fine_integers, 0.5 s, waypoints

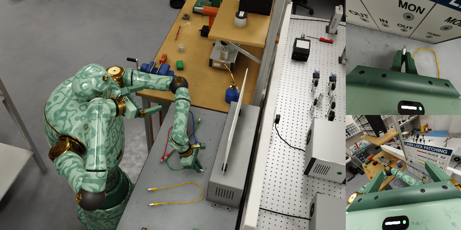R 367 -47 565, 54 79 -29, 81 -58 -8, 110. L 558 31 68, 50 -1 -87, 2 -100 2, 12. Base. Camera 752 -866 1475, -22 63 -75, 95 32 -1
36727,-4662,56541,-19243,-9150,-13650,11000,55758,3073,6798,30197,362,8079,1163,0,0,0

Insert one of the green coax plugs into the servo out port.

36758,-4675,56604,-19242,-9153,-13655,11000,58220,3908,6598,30288,466,8079,31,-5,17,3
